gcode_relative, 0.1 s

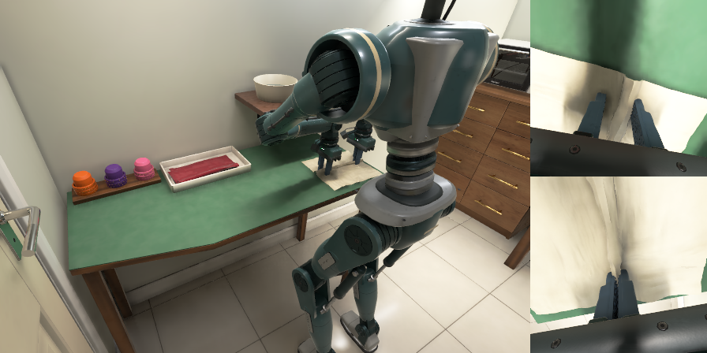R 319 -247 753, 0 0 -100, 100 -5 0, 2. L 329 -70 753, 1 1 -100, 100 -4 1, 31. Base. Camera -374 671 1374, 70 -46 -55, -54 -84 2

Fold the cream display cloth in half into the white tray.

T1 G91 G1 X0.0 Y0.0 Z0.0 A0.0 B0.0 C0.0 S5.0
T2 G91 G1 X-0.1 Y-0.1 Z0.0 A0.4 B-0.3 C0.3 S28.3
